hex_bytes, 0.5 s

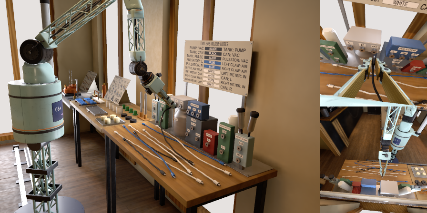R 82 394 1669, 61 71 36, 51 0 -86, 13. Base. Camera 639, 1 24 97, 100 -2 0

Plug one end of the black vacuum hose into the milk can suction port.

8CA7CE8A57E87F3801FFF800800800
